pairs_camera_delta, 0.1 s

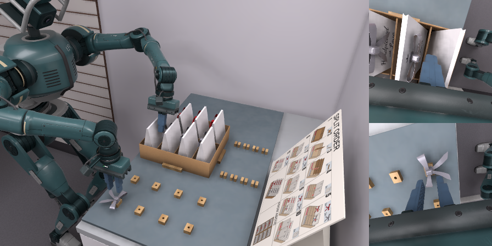R -221 202 939, -1 83 56, -92 -22 31, 23. L -89 22 1140, -11 94 33, -92 -23 32, 0. Base. Camera 778, 1 -83 -55

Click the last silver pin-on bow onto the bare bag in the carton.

R: position x=+0 y=+11 z=+2 rotation rx=-0.2 ry=-0.2 rz=+0.5 | L: position x=+0 y=+0 z=+0 | base forward=+0 left=+0 turn_left=+0.0
